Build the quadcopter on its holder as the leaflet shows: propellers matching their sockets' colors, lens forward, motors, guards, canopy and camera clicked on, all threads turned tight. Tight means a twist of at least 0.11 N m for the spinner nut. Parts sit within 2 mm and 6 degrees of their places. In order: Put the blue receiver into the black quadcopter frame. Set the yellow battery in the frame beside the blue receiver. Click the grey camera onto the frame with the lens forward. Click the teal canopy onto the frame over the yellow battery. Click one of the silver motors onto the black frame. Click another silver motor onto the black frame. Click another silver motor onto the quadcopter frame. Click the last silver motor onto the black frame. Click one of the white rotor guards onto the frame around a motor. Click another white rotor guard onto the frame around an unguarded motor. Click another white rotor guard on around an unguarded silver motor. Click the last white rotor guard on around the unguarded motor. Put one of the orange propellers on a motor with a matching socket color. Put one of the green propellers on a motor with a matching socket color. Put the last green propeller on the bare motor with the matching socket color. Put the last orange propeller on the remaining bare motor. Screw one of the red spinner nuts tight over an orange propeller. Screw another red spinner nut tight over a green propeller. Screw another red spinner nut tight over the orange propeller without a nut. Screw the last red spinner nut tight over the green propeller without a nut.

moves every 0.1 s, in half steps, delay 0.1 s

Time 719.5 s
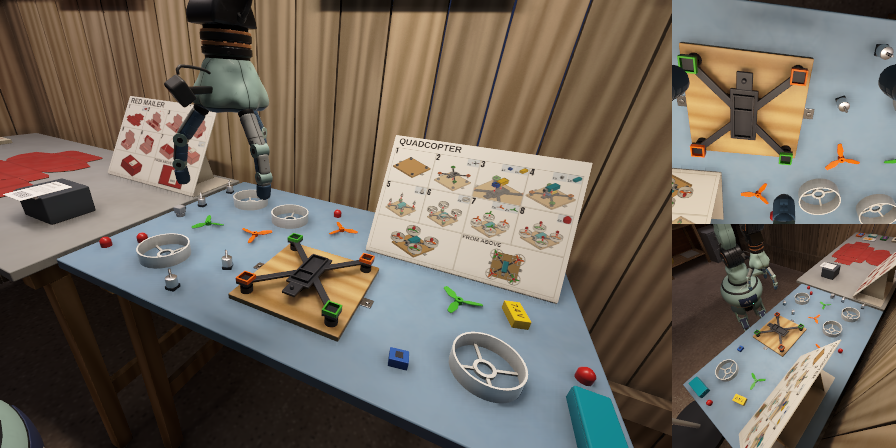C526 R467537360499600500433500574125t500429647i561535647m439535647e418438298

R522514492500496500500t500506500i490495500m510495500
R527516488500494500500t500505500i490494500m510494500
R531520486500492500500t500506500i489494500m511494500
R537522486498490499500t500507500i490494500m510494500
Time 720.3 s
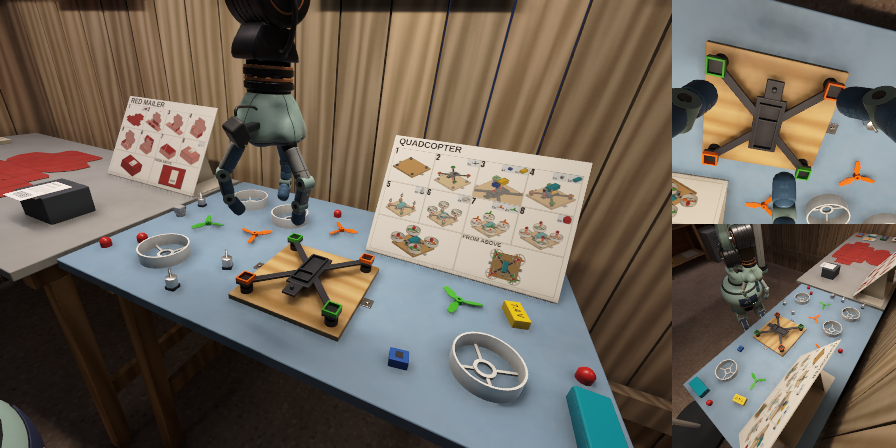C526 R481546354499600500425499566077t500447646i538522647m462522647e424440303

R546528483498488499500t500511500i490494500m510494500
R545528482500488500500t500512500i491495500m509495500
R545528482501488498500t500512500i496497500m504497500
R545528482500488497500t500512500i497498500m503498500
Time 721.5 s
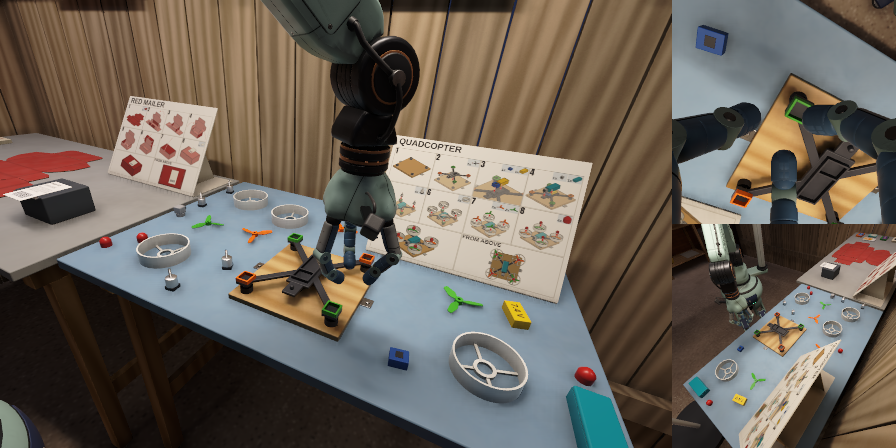C526 R511565342499600500410499543034t500473646i521512645m479512645e447450312

R544530484498488499500
R541530484500488500500
R539530483501490498500
R535530485500490497500
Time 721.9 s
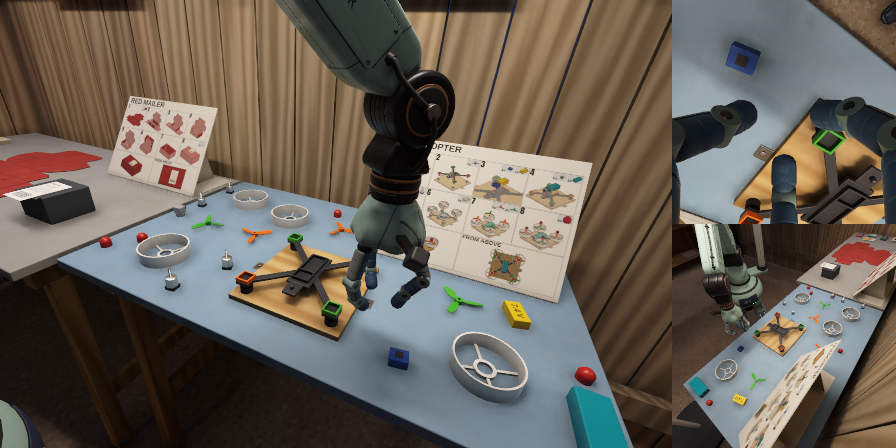C526 R521572338499600500406499535040t500472646i524514646m476514646e455455313

R533528488498490499500
R529526490500492500500
R523524490501494498500
R517522491501494498500
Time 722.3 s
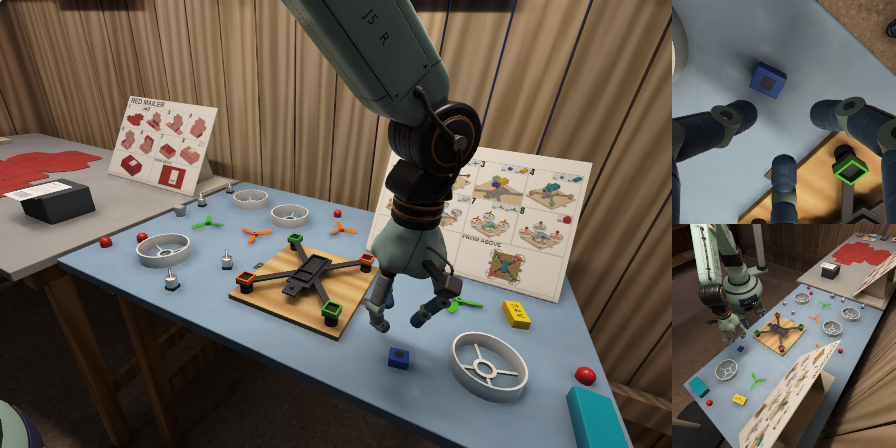C526 R527578335499600500404499529040t500472646i524514646m476514646e462460314

R515518494500494500500
R510516497
R506512499498498499500
R503508500
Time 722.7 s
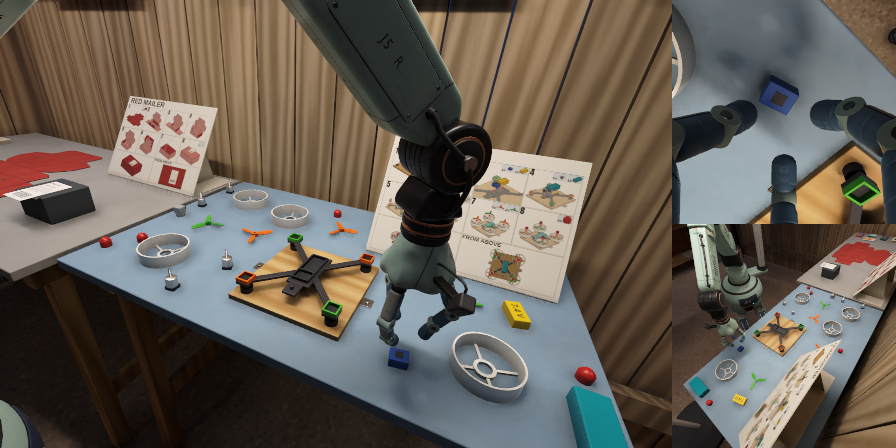C526 R530582334500600500403500525040t500472646i524514646m476514646e466464314

hold
R500502500
R500502500
hold
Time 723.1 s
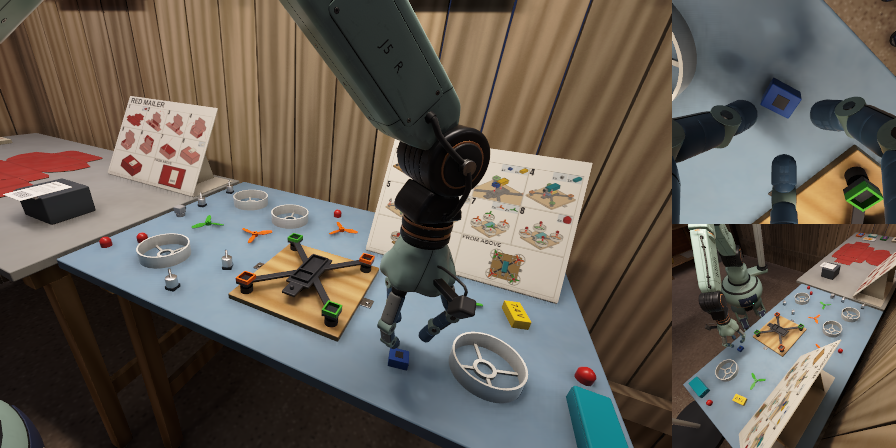C526 R530583334500600499403500525040t500472646i524514646m476514646e466464314

hold
R500502500
R502514501
R500526503
R502536504
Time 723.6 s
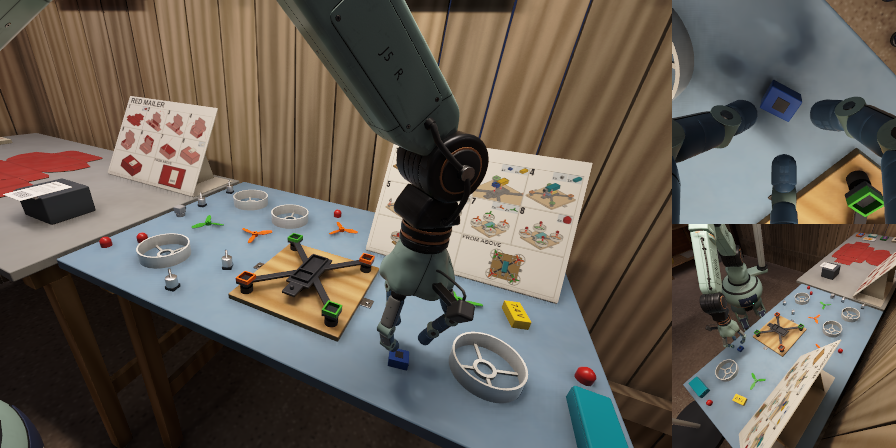C526 R531585334500600499403500525040t500472646i524514646m476514646e467465315

R502542504
R503536502
R502524501501502498500
R500520500
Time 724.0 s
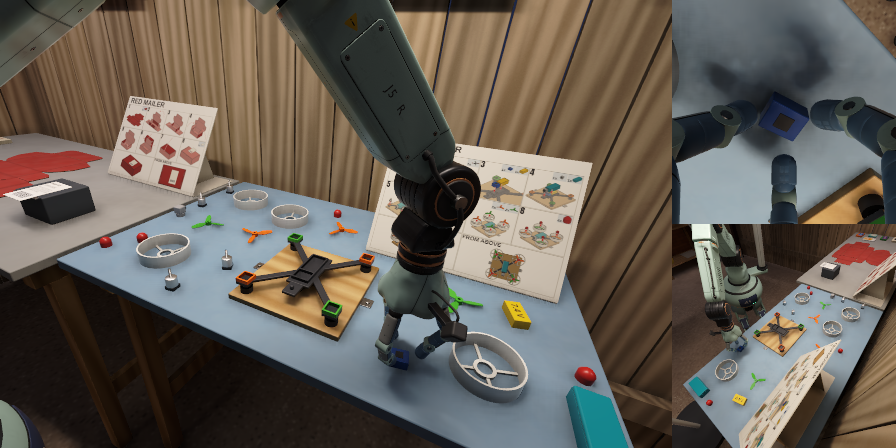C526 R531593335500600499403500525040t500472646i524514646m476514646e471469316

R500518500
R500512500
R500506500
hold
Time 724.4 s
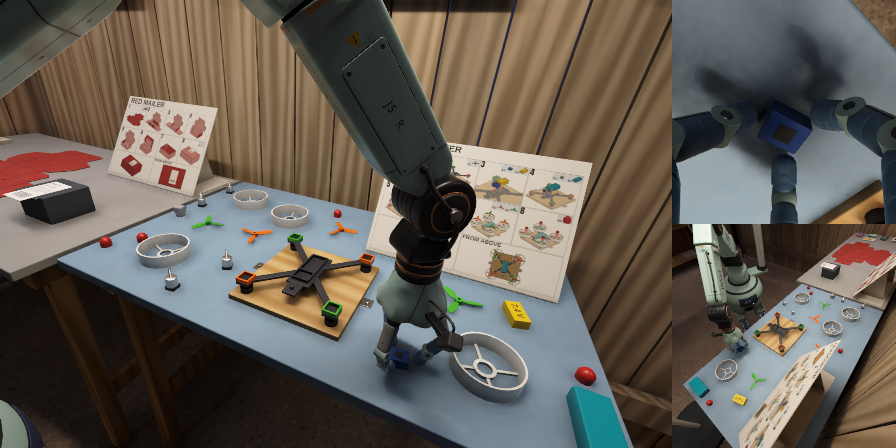C526 R531596335501600500403501526040t500472646i524514646m476514646e472471317

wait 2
Rt500504500i496498500m504498500
hold
Rt500504500i496498500m504498500
Rt500504500i496497500m504497500
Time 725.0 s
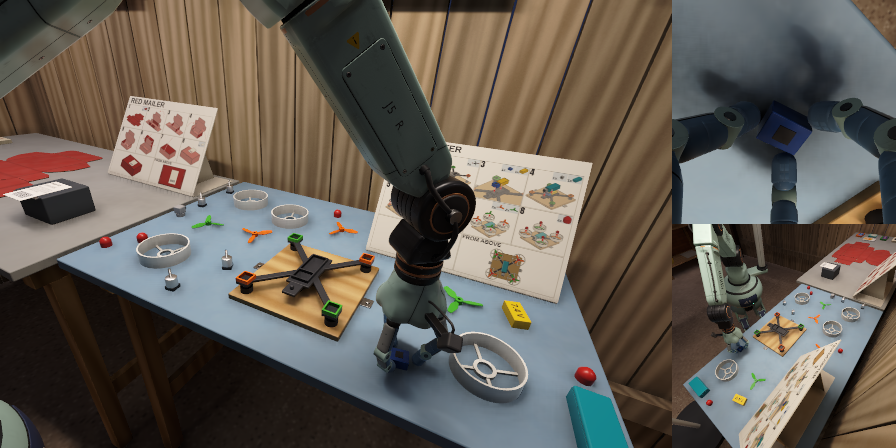C526 R531597335501600500403501526034t500475646i522513647m478513647e472471317

Rt500504500i496497500m504497500
Rt500504500i496497500m504497500
Rt500501500i498499499m502499499
Rt500504498i493497497m507496497
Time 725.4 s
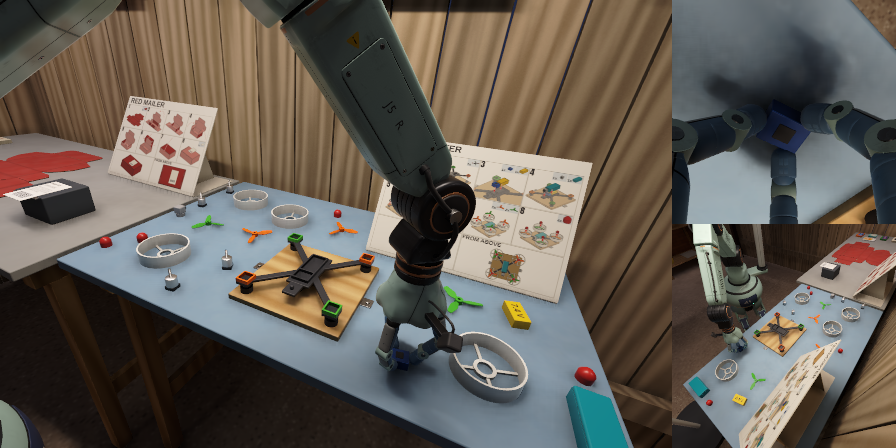C526 R531596335501600500403501526027t500478647i519510647m481510647e472471317

Rt500508496i489494494m511494494
Rt500509496i487493494m513493494
R500492500
R499478502
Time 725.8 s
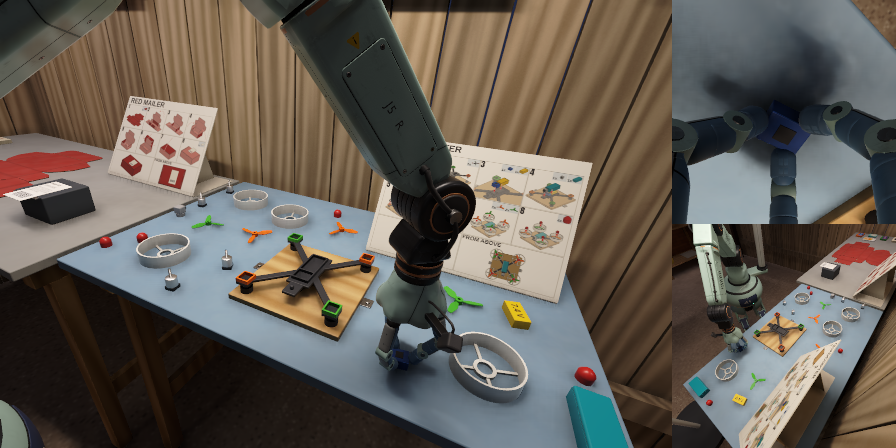C526 R531596335501600500403501526024t500480646i518510646m482510646e472471317

R492460507m512494494
R482444516502504501500
R464440533500506503500
R444448555499506502500
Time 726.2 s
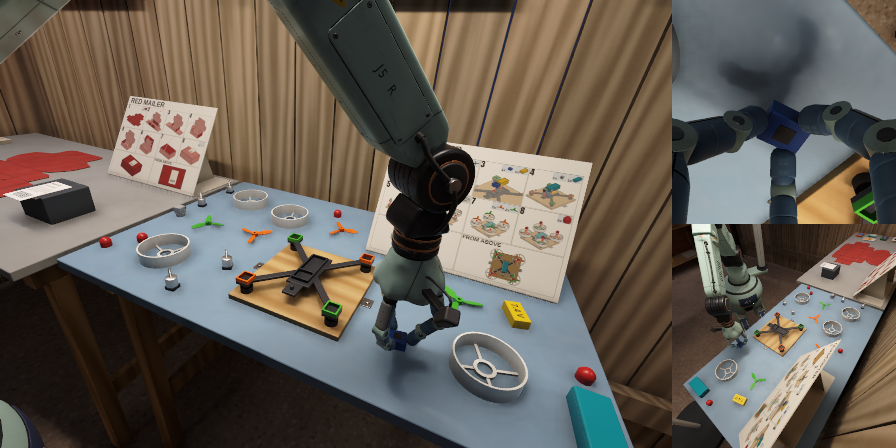C526 R528587338500600500404500528024t500480646i518509646m482509646e468466316

R430462569500508500500
R422478573500508500500
R420490575500508500500
R422496576502508501500
